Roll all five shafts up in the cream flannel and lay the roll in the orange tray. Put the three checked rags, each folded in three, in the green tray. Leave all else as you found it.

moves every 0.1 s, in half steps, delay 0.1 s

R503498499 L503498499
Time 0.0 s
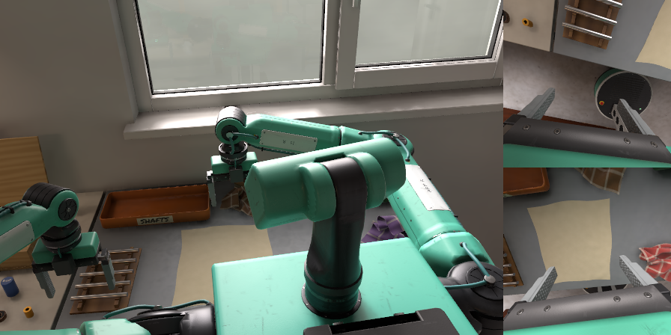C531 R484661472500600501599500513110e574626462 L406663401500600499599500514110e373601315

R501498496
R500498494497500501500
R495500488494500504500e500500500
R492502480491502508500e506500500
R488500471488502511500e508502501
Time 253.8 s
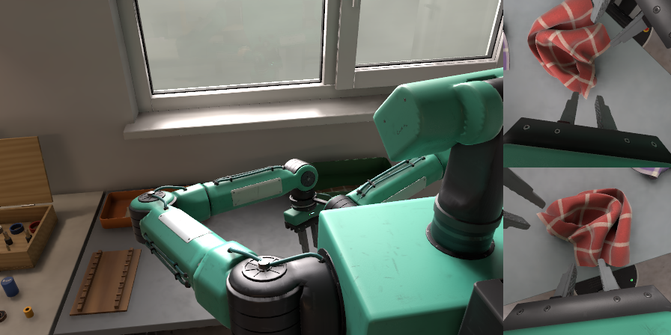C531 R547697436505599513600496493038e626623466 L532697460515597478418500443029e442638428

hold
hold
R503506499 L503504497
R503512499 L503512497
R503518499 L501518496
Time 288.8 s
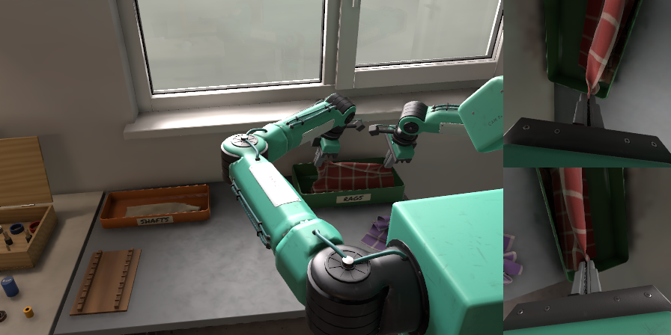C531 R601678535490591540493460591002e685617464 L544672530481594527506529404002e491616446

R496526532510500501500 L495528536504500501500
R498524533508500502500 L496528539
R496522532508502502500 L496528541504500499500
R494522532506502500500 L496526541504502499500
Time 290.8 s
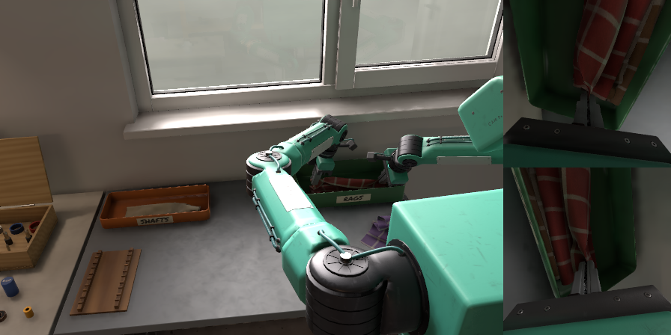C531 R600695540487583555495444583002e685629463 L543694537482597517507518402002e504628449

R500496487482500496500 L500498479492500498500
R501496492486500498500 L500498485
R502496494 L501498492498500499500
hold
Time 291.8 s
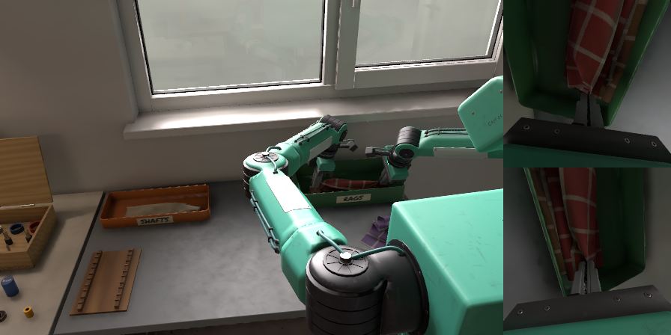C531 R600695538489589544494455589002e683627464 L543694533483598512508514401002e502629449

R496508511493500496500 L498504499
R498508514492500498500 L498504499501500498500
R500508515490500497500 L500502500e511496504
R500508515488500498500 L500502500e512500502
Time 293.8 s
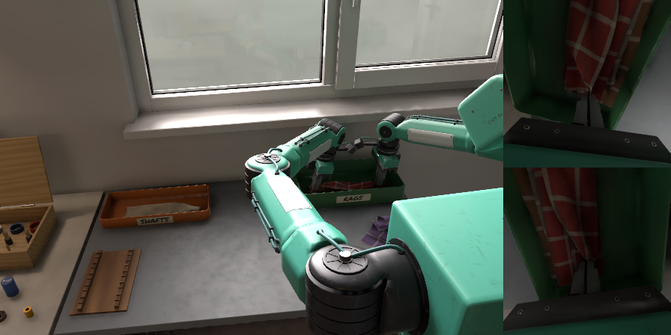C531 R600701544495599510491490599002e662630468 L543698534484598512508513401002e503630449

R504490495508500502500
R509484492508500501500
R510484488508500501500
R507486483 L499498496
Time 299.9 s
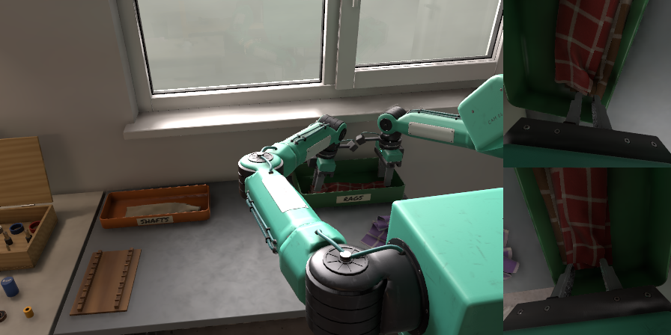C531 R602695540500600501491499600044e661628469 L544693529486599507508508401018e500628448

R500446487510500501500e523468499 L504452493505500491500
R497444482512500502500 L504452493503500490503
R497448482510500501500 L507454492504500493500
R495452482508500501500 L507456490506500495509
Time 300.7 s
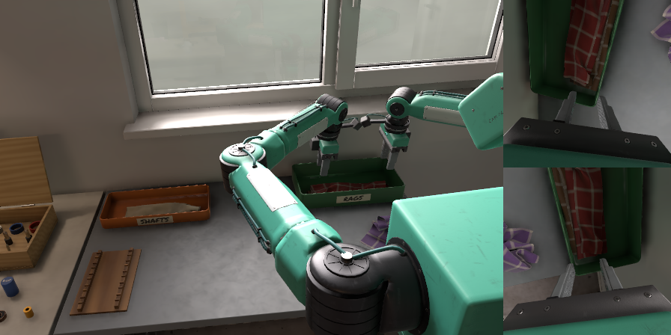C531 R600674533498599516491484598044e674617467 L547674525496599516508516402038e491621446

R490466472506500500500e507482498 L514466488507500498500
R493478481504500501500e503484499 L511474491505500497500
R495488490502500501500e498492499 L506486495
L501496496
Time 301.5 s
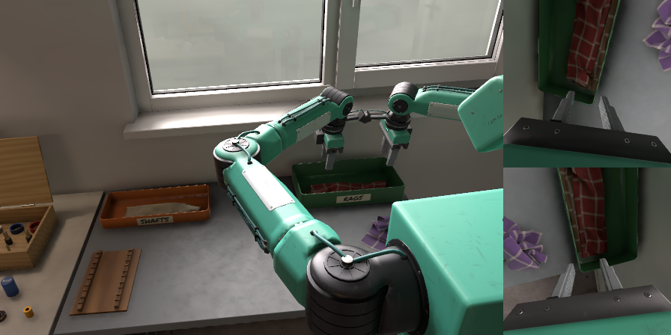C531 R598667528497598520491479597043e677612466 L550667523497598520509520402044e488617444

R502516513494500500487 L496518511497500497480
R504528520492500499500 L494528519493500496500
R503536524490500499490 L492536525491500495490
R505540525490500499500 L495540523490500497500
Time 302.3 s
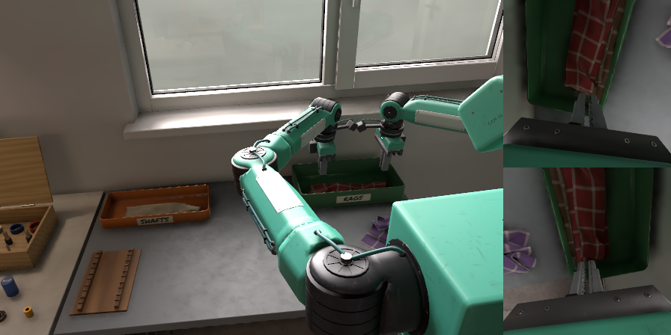C531 R599682536499600508491492599006e668620468 L548682532502600508509508401008e497625448

R499546502494500500500e475524500 L499546502494500500500
R500550500494500500500 L500550500493500502500
R501552498494500498500 L501552498492500504500
R499548496494500498500 L499550497
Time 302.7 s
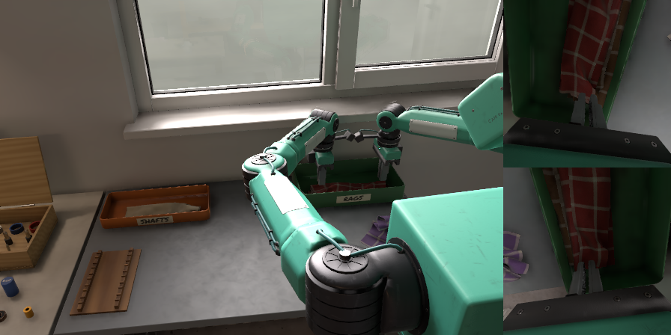C531 R599693537500600502491498600006e664625469 L548693533502600503509503400008e503630449

R499540497 L499540497497500503500
R501530498 L499530496
R499522496500500500500 L501520496
R501516496 L499516497
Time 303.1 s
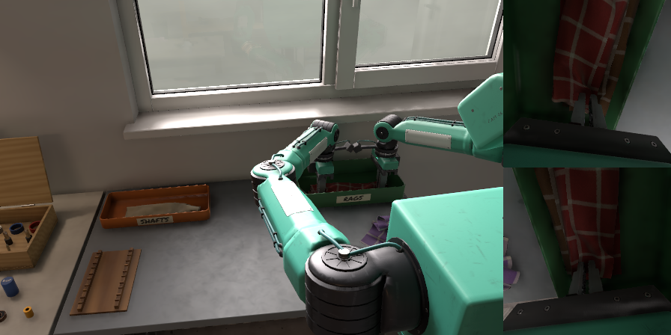C531 R599702537500600500491500600006e661631468 L548701533500600500509500400008e507634449

R499512497 L499514497500500500497
hold
R501500498 L501500496
L501498496500500500508
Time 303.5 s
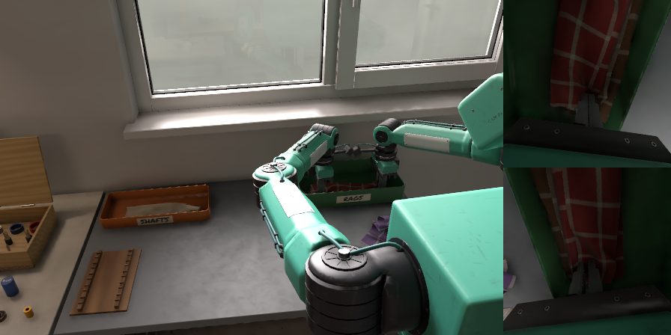C531 R599704537500600500491500600006e660632468 L548704533500600500509500400000e508636449

hold
L499498497
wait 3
R501500498 L499500497
R501502498 L499502497
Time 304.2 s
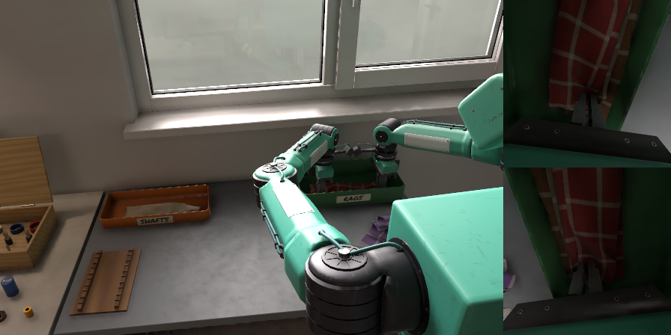C531 R599704537500600500491500600006e660632468 L548704533500600500509500400006e508636449

R501502496
hold
R506500495 L497498497
R508500494 L493498496
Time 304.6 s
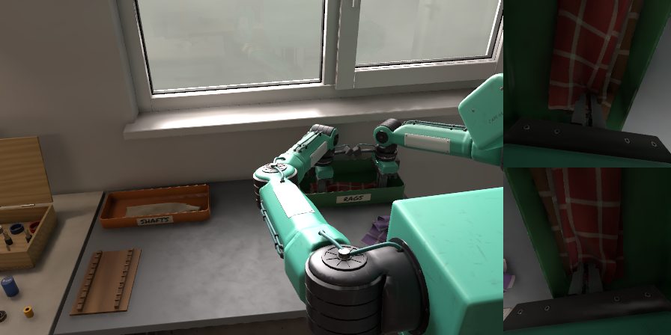C531 R599705537500600500491500600006e660633468 L548705533500600500509500400006e509636449

R513500493 L490498497
R514500494 L490498497
R513500494 L490500497e502494501
R510500495e502498501 L492500498e504498499
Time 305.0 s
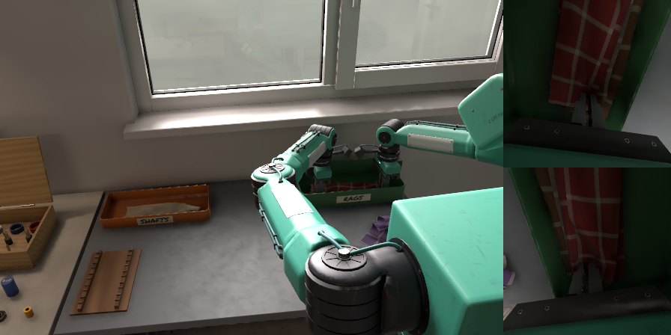C531 R601705536500600500491500600006e663633468 L546705533500600500509500400006e507636449

R508500496 Le508498501
L499498496
hold
hold
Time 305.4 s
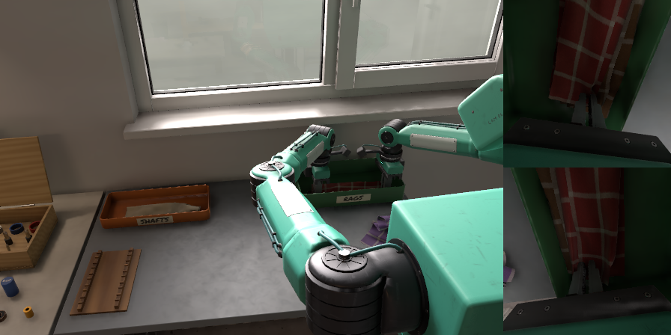C531 R603705536500600500491500600006e664632468 L545705533500600500509500400006e506635449

hold
R501496498 L499494497
R501490498 L499488497
R501480498 L501478498
R501468498 L501468496
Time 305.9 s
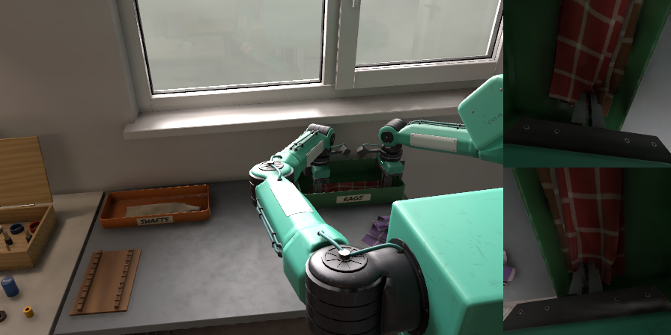C531 R603704536500600500491500600006e664631468 L545704533500600500509500400006e506635449

R499458496 L501460496
R499454496502500501500 L500454494504500501500
R497446495506500500500 L501444490508500501500
R498438493510500501500e516466501 L502436488510500501500
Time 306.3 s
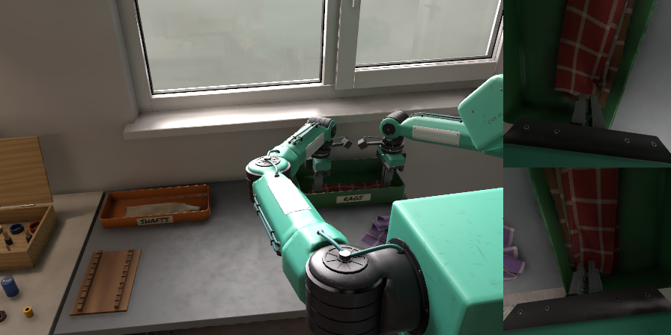C531 R603696536500600500491500600006e666628468 L546696532499600501508501400006e503631449

R495434490512500502500 L503434484510500501500
R495436488512500502510 L506438481510500501510
R493438483512500502500 L508440482512500502500
R490444478510500501524 L509444478512500502518e478470495
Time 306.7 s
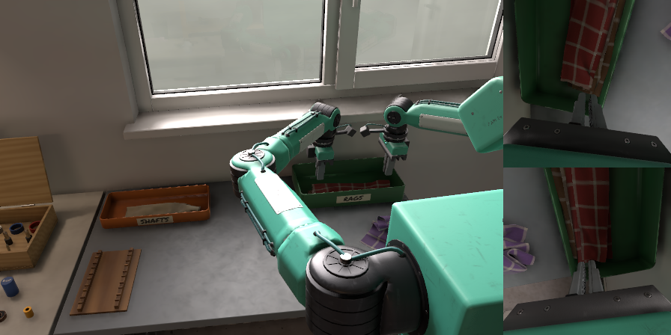C531 R602683534499600509491491599010e672620467 L546682529499600509509509401016e495625447

R486444472510500501500 L513444473510500501500
R484448470510500501510 L514448471510500501510
R488460473510500503500 L512460475508500501500
R490470478506500502500 L510470482506500500500
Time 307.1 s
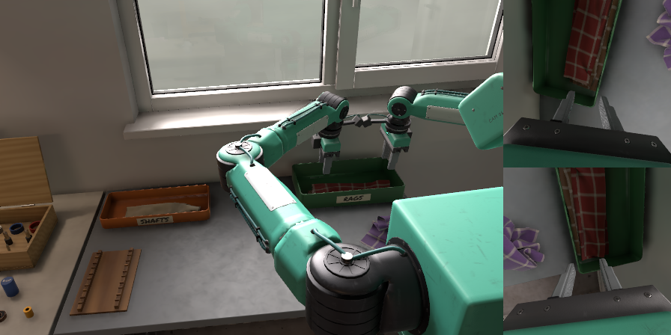C531 R599671529498598517491483598044e677614466 L549671524498598518508518402044e489619445

R495484488 L507484492
L501494496
hold
hold
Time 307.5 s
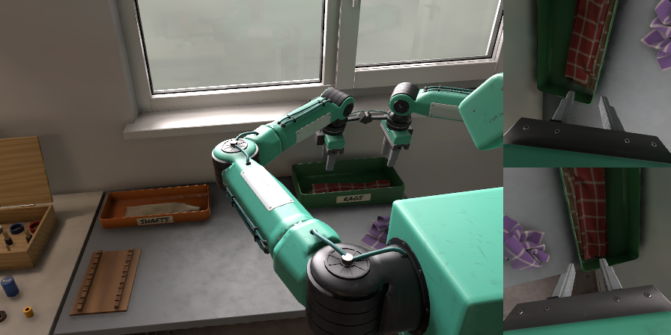C531 R598667527497598520492480598044e678612466 L550667522498598521508521403044e487617444

R505498491 L502498486503492497500
R511498487499500502500 L505498472504486493500
R517498480497500503500 L506496460504478487500
R519498474495498503500 L509498451505472483497e466510483
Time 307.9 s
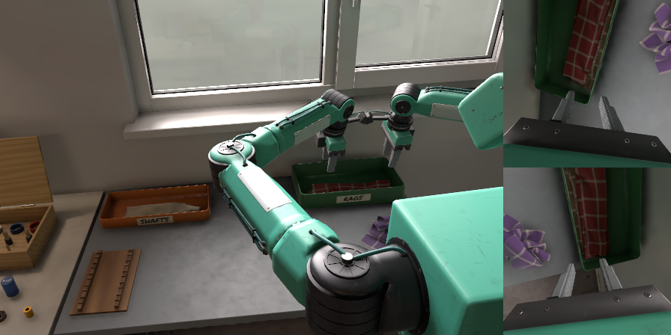C531 R599667526497598520492480598044e680612465 L551667519499598522514522403044e484618443

R521498473493498502500 L509500446504470482500
R521496473493500502500 L509500446504472480500
R522496476495500503500e524496491 L508498450504472480500
R521498473495500503500 L509498451504472480500
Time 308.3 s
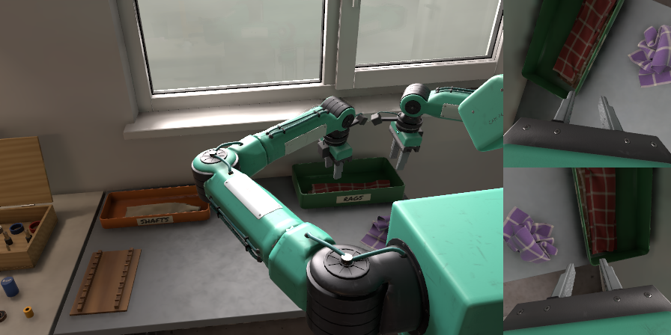C531 R603667520495599515492484598044e686613463 L553667509507596526537522410041e475621438

R519498473495500503500 L511498453503472478500
R519498474495500503500 L508500454503470478500e468516475
R519500474495500503500 L508500456503472478500e472514476
R519500474495500503500 L510500457501474477500
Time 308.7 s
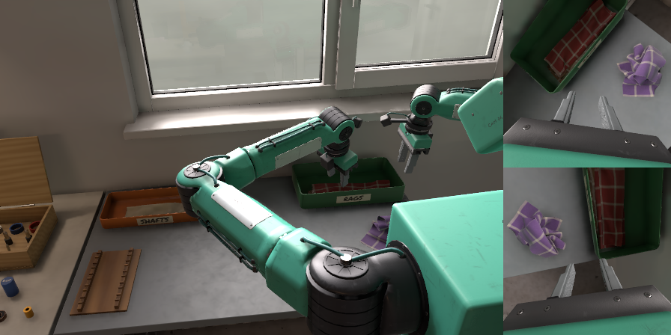C531 R608667515493599512492487599044e692613461 L554667498516594531560516421041e468625433

R519500474495500503500 L509500459501472477500
R517496474495498503500 L508498463501472477500
R517498474495500503500 L510500463501474477500
R515498473495500503500 L512502464501474477500
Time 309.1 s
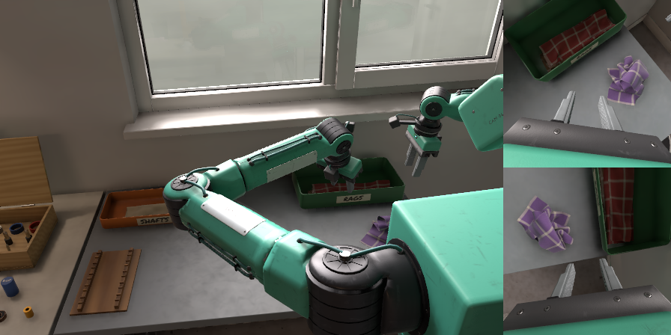C531 R611667510491599508491491599044e697613458 L556667490524590537577505436041e462629427

R517500474 L517506468500476475500
R515500473496500501503 L520510469500476473500
R514502475495500503500 L526514471500476475500
R515504473495498503500 L532520472500476475500
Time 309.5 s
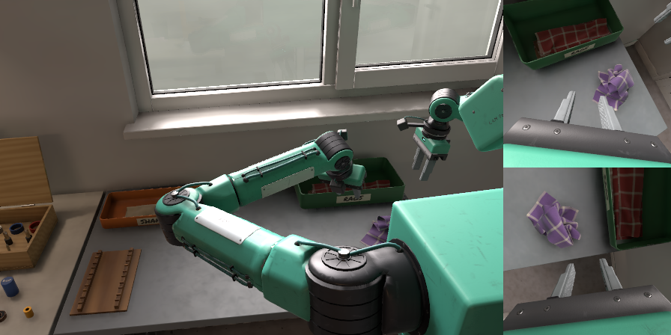C531 R615667504489599505492494599047e702614456 L560669483533585542587490452041e458635423

R517504474495498503500 L538524474500476473500
R514504475497500503505 L539528475498476472500
R512504475497500503500 L543530478498478472500e511552491
R512506475495500503503 L547532479499480470500e518556491
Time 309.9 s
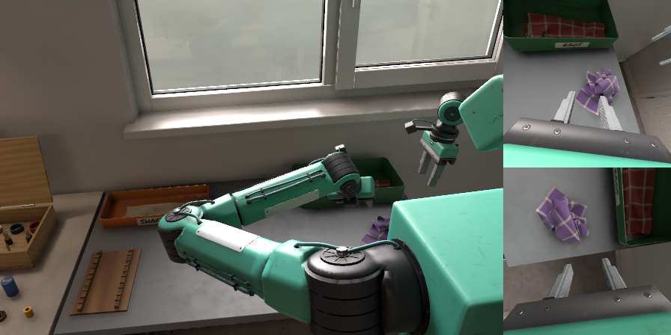C531 R618669499487599502491497600052e706616453 L567674477541578548591471469041e459646420

R512506475 L548534480499480470500
R512506475497500503504 L550538480499480470500
R512506475497500503500 L554540483497480470500
R510508476497500503500 L553538485496482472500
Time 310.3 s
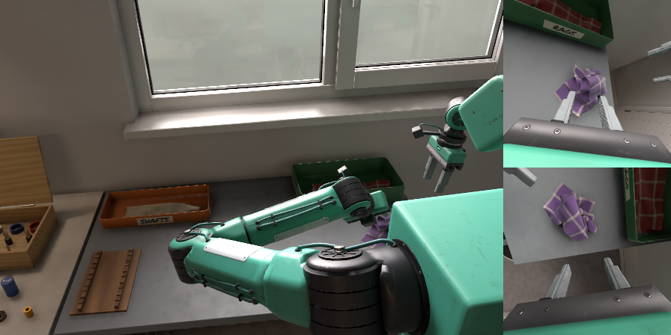C531 R621670494485599500491499600059e711617450 L578682473549569554586451484041e464660418

R509506480 L542530488499486477500
R505504485497500501500 L528522490499490483500
L514510494501494490500
R499500496 L504502499501498496500
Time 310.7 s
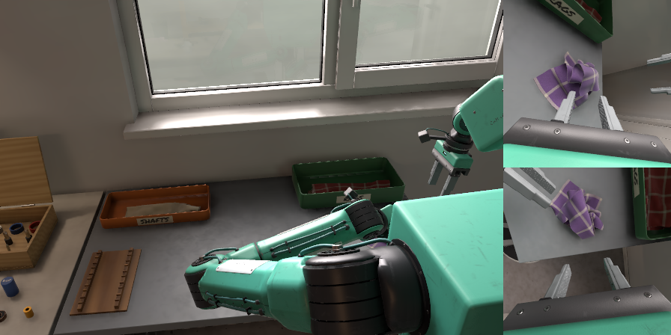C531 R622672490483598498491501600059e714618448 L587689471554561558577437494041e471674413

hold
L499498497
hold
L502502501
L505508506
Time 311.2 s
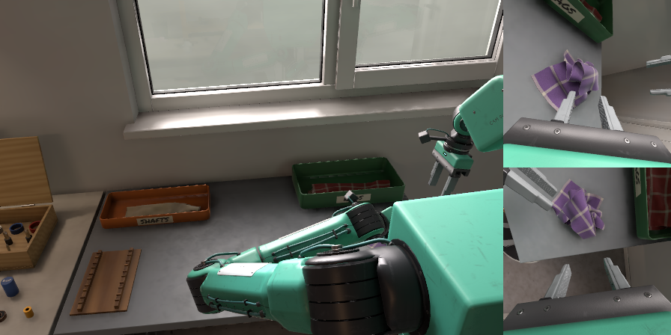C531 R622672489483598497491501600059e714619448 L588689471555560559576435495041e471675412

L508512509
L511514512e512500510
L512516514
L512514514
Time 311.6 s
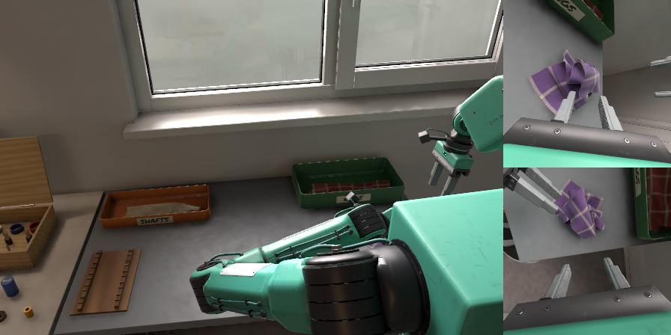C531 R622672489483598497491501600059e714619448 L590692473555560558576435495041e473676413

L515514513
L515512513
L512508510
L510506507
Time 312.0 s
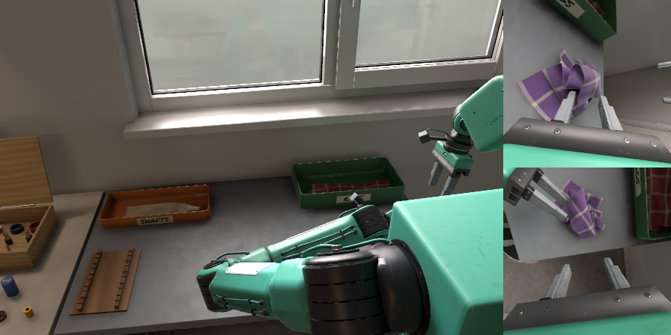C531 R622672489483598497491501600059e714619448 L593695476555560558576435495041e476677415

L510502503
L506500502
hold
hold
